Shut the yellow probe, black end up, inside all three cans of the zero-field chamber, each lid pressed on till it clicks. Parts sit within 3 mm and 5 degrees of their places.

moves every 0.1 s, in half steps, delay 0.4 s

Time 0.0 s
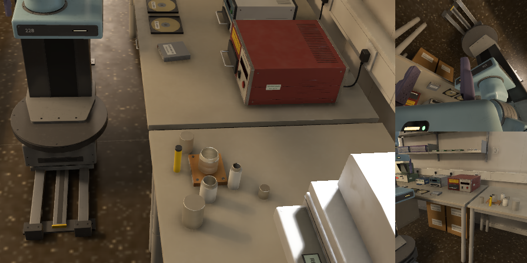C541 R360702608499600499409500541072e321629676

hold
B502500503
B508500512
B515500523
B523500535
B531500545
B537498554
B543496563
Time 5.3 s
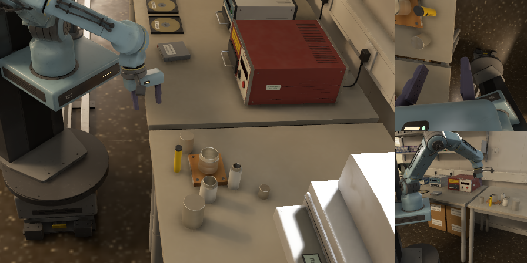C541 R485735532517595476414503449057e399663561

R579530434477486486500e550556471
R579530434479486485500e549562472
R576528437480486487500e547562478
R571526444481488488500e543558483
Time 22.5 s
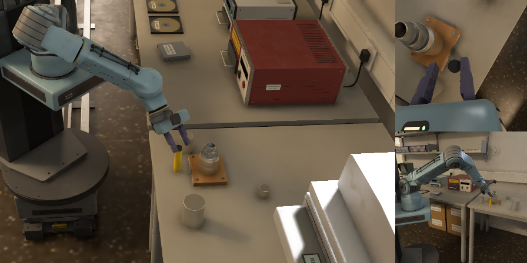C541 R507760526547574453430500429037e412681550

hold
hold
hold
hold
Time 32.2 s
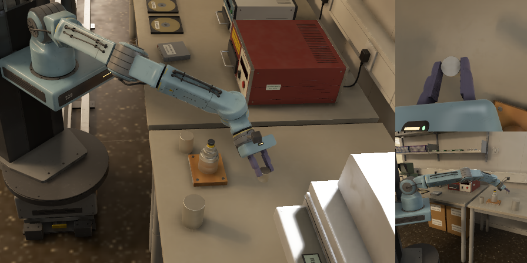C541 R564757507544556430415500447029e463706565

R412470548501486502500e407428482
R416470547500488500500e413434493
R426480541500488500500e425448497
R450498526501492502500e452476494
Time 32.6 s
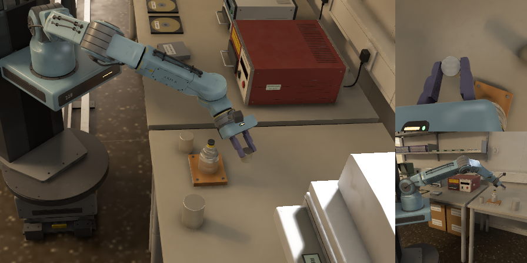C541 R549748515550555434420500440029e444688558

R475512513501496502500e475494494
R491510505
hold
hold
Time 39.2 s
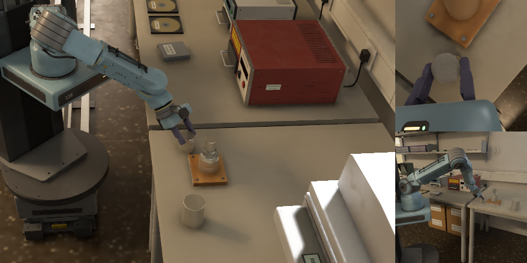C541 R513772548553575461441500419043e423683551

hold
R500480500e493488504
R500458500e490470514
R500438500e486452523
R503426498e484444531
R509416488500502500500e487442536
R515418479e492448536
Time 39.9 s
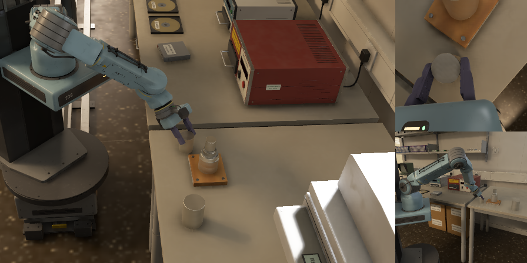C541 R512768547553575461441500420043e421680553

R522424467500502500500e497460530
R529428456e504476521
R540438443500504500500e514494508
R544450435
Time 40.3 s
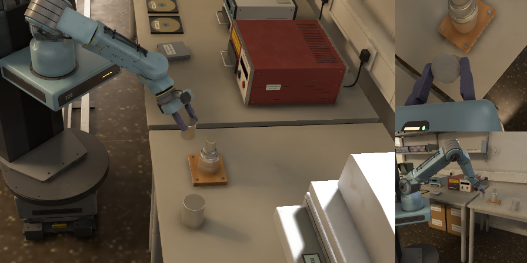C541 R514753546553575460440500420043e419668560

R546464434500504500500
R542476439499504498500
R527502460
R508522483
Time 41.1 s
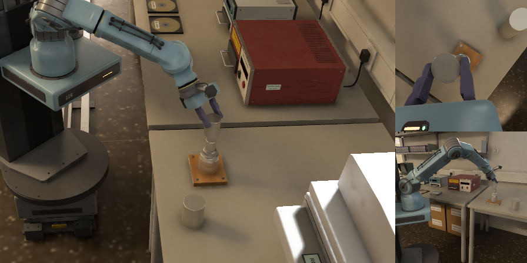C541 R528736524551575458437500423043e426671560

hold
R500500500
R500504500
R500516500e499512491
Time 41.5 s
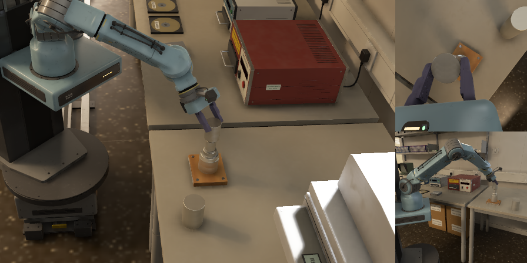C541 R528738524552574458437500422043e427671560

R500528500
R499536498
R500536500
R500532500
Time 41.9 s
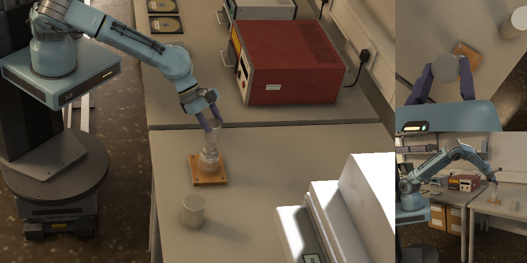C541 R529740524552574458437500422043e427672559

R500522500
hold
hold
hold
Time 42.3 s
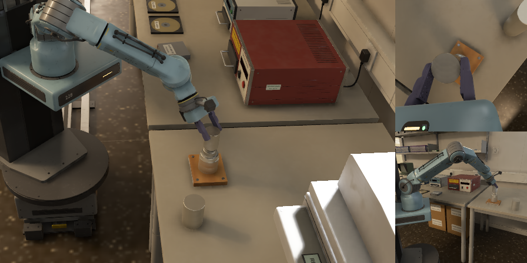C541 R529747524552574458437500422043e428676558

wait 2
R500502500
R500506500
R500512500
R498514501
R500518500
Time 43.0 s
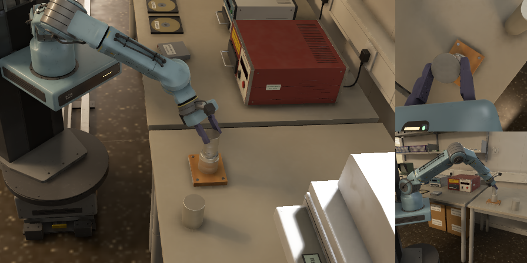C541 R528748524552574458437500422043e429676557

R500518500
R500516500
R499518498
hold
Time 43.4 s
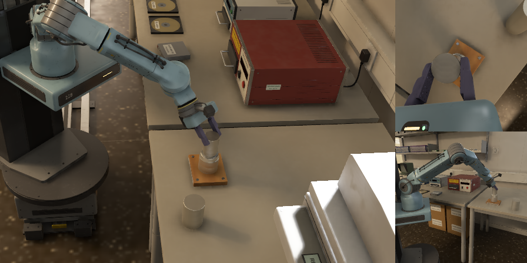C541 R528751524552574458437500422043e429678557

R500504500e498506497
R500492500
R500490500
R500490500
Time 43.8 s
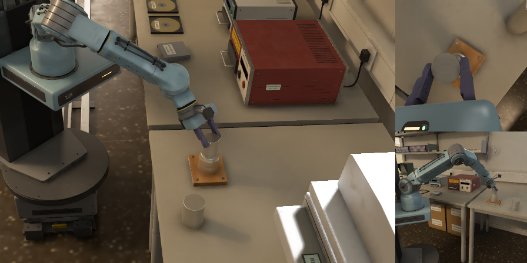C541 R528752524552574457437500422043e429678556

hold
hold
R498502501
R498506501500500500512
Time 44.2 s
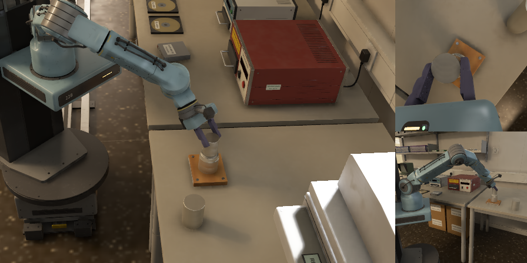C541 R529751524551575458437500422043e429678556

R500506500
hold
hold
hold
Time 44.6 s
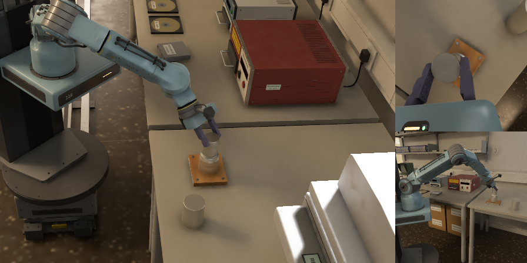C541 R528752524552574458437500422052e429678556

R496498498
R495494496
R498478497
R500464496
R490456476500504500500
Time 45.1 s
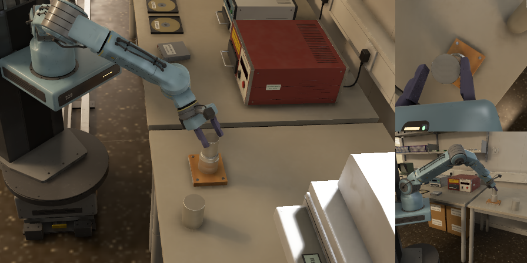C541 R528752523551575458437500422055e429678556

R481460451500508500517
R475486429499510498500e481514484
R473514418499512498500e484534474
R469528411499512498500
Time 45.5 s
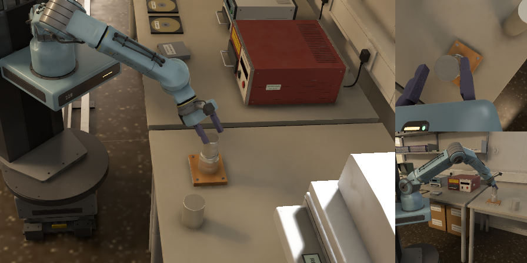C541 R527744519551574456435499424055e427675558

R469528411499512498500
R468526410499512498500
R470528413499512498500e495544477
R468526418496512498500e495546477
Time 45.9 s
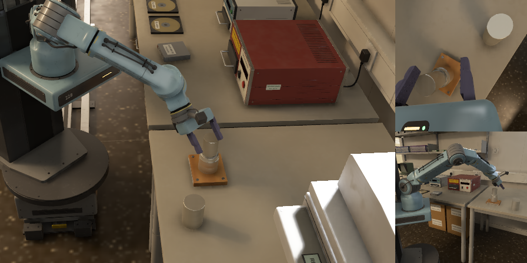C541 R520746502548574452429500430072e424680553

R473526425497512499500
R483526449499508498500
R492528476
R496516493
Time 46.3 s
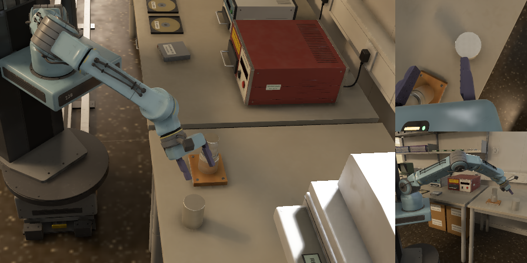C541 R514752485544573447424500436072e423690548

hold
R500500500
hold
R502504499
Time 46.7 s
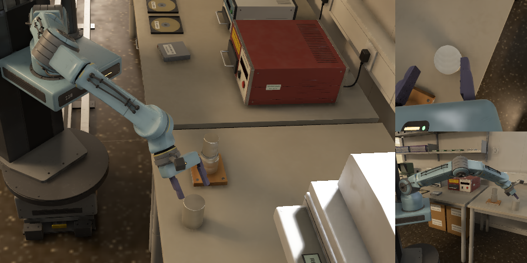C541 R512757478543572446421500438072e423695546

R504516495
R506530491500502500500
R508536490
R511532491
R510526494
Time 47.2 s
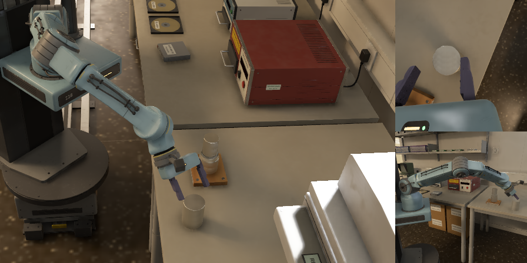C541 R512758477543572446421500438072e424696546

R508518497
R504510500
hold
R500500500
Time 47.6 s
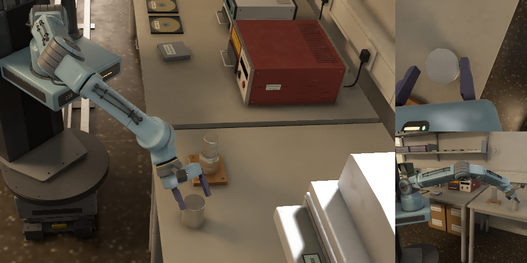C541 R514765475542572445421500439072e427702545

R498500501500500500460
R500500500500500500460
R500500500500500500460
R501500502500500500460
R500500500500500500490
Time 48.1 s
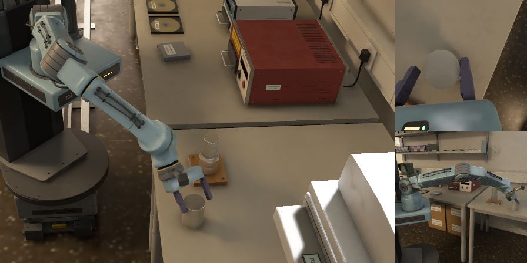C541 R515767476542572445421500439072e428703545

R500500500500500500490
R500500500500500500490
hold
hold
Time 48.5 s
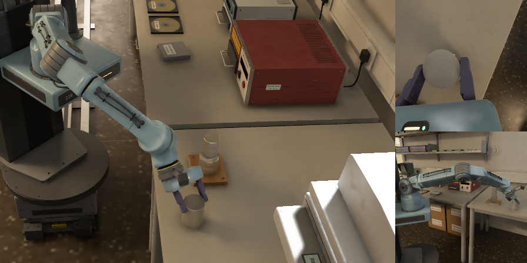C541 R515767476542572445421500439057e428703545

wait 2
R500478500e493494500
R501454502
R500428504500498500500
R503416512
R506412525500498500500
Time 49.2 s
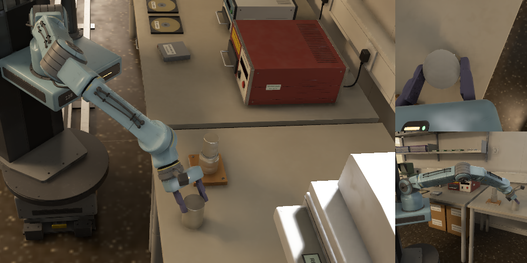C541 R515766476542572445421500439057e428702545

R511416540500494500500e487446517
R517426558500492500500e484446519
R520438574500490500500
R524450589500488500500
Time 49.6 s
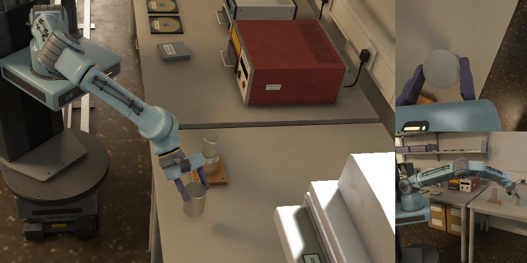C541 R515750477543572445421500438057e426692548

R526460595502488499500
R527466596502486499500
R529468600500486500500e498458527
R526474595500488500500
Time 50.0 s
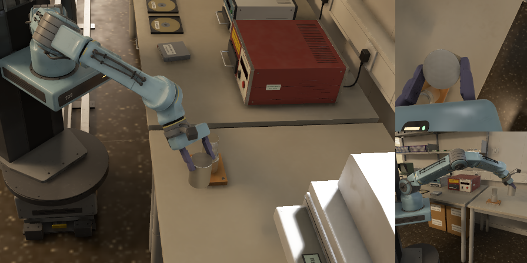C541 R519736491546572448426499433057e423680554

R525484586502488499500
R516506556
R506526525500496500500
R500524504
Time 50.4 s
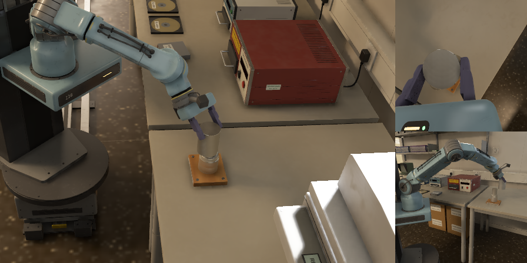C541 R525728515552572454434500425057e423670560

hold
hold
hold
R500510500
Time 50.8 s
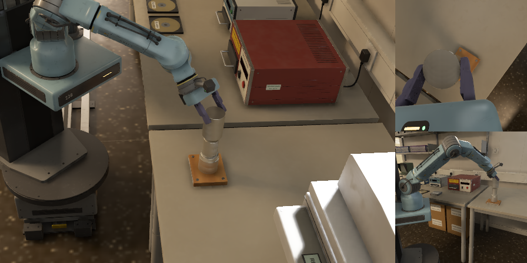C541 R528731522554572456437500422057e424668561

R500524500502500499500
R500534500e503518486
R500538500e505520485
R500542500e507520489
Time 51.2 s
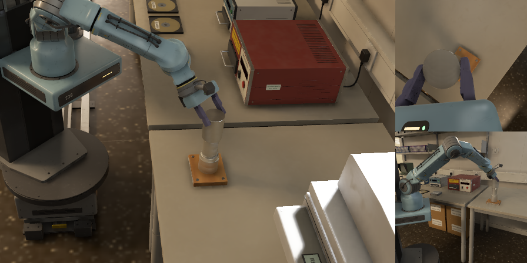C541 R528733522554572456437500423057e424669561

R500540500e508520490
R499536498e506516491
R500528500e505514492
R498516501
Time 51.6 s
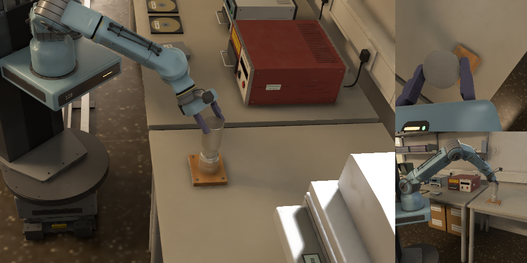C541 R528741522554572457437501422057e425673559

hold
hold
hold
R500500500
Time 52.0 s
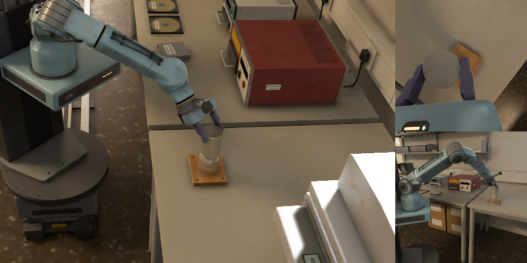C541 R528747522554572457437501422057e427676557

R500502500
R500506500
R500510500
R500514500
R500518500
R500516500
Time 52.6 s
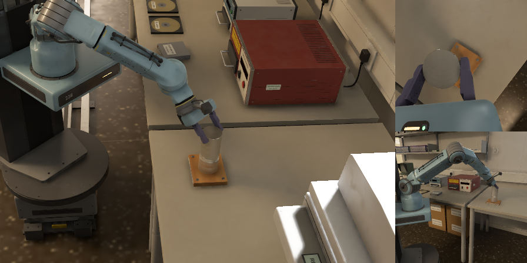C541 R527747522554572457437501422057e427676557

R500514500
R500516500
R500516500
R500506500
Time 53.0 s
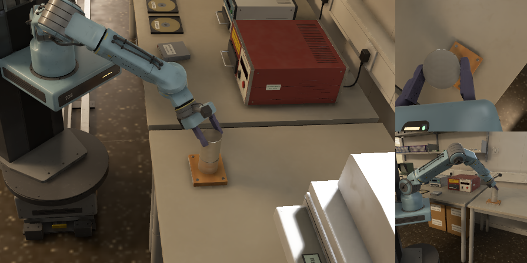C541 R528750522554572457437501422057e427677556

R500496500
R500494500
hold
hold
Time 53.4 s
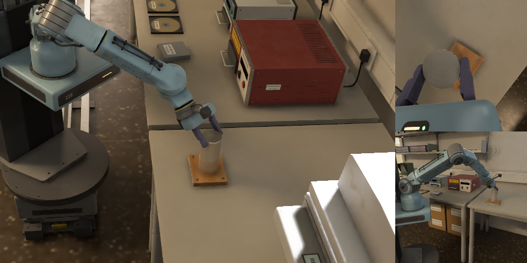C541 R528750523555572457437501422057e427677556

R500496500
R500500500500500500512
hold
hold
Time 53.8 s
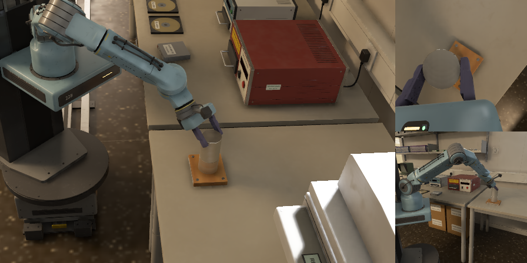C541 R528750523554572457437501422057e427677557

hold
hold
R498500497
R495494496500500500503
R496478498e492490503
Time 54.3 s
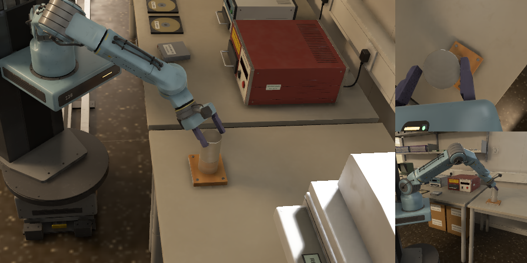C541 R528750522554572457437501422069e427677557

R497460502e488480507
R487446510e479466515
R477436519e470454523
R467436527e463448528
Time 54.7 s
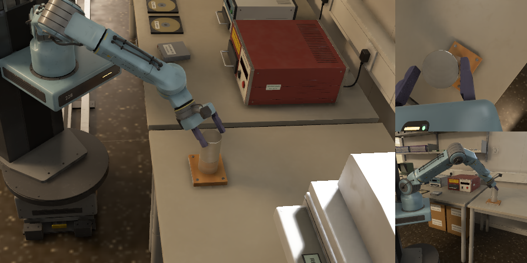C541 R527747522554572457437501422072e426676557

R464440529e461448529
R469452526e466458526
R478468518e477472519
R489484509e487488510
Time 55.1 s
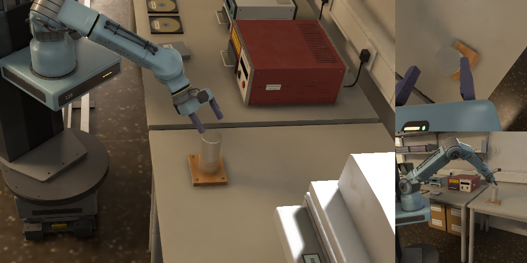C541 R521734526554572457437501422072e420667561

Re497496502
hold
hold
hold
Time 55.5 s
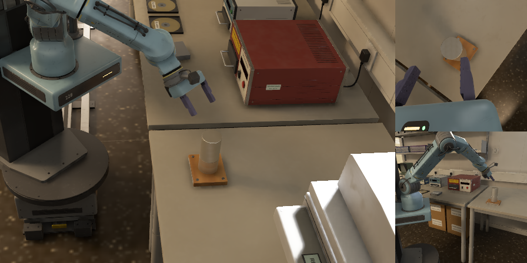C541 R517727530554572457437501422072e415660565

hold
hold
hold
hold
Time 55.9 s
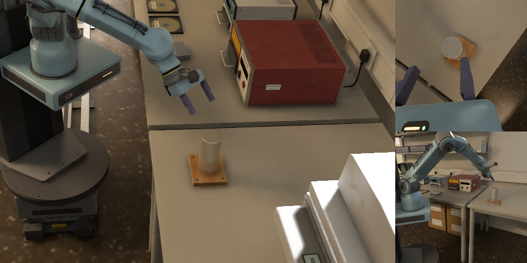C541 R517727530554572457437501422072e415660565

hold
hold
hold
hold
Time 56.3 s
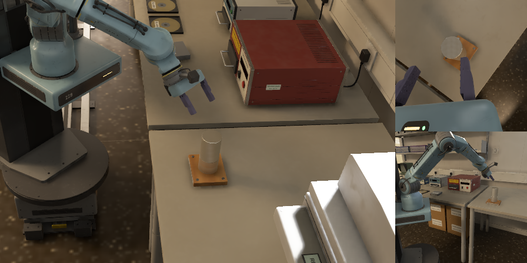C541 R517727530554572457437501422072e415660565

hold
hold
hold
hold
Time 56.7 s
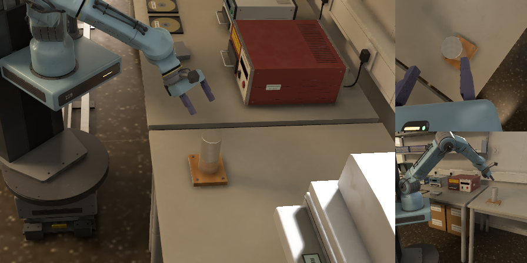C541 R517727530554572457437501422072e415660565

done
